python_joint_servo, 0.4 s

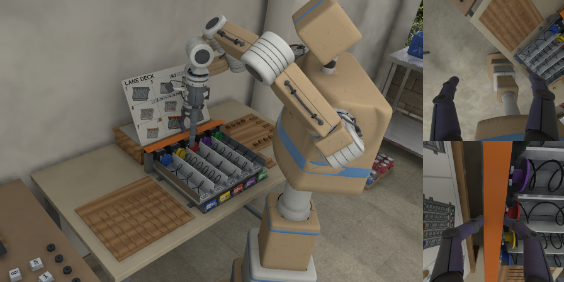R joints 70 41 -96 49 -64 1 -35, 438 -449 116, 2 1 -100, -70 71 0, 29, tips 0 -23 145, 0 23 146. L joints 136 3 -115 82 -76 48 -106, 394 111 495, 0 0 -100, 0 -100 0, 126, tips 0 75 146, 0 -74 147. Torso joints 721. Base. Camera 366 1097 1105, -2 -84 -55, -100 -3 9
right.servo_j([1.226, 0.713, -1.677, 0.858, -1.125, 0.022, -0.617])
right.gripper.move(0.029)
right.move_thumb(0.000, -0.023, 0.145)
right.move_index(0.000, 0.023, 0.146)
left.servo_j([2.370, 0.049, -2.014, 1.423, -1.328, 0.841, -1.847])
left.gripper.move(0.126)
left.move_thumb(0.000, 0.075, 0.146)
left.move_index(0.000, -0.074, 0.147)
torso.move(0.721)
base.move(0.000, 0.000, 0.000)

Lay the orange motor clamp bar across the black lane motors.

right.servo_j([1.225, 0.706, -1.674, 0.864, -1.126, 0.016, -0.608])
right.gripper.move(0.014)
right.move_thumb(0.000, 0.007, 0.131)
right.move_index(0.000, -0.020, 0.121)
left.servo_j([2.370, 0.051, -2.014, 1.425, -1.328, 0.841, -1.847])
